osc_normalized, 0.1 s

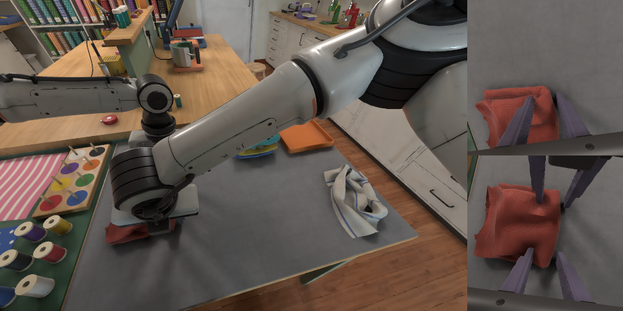R 333 157 847, 23 20 -95, 25 -96 -14, 43. L 443 184 845, -10 12 -99, 24 -96 -14, 43. Base. Head 0 46. Camera 151 0 1257, 70 0 -72, 0 -100 0

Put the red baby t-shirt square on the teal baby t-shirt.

[0.003, 0.003, -0.004, 0.000, 0.000, 0.000, 0.33, -0.003, 0.003, -0.009, 0.000, 0.000, 0.000, 0.33, 0.000, 0.000, 0.000, 0.000, 0.000]
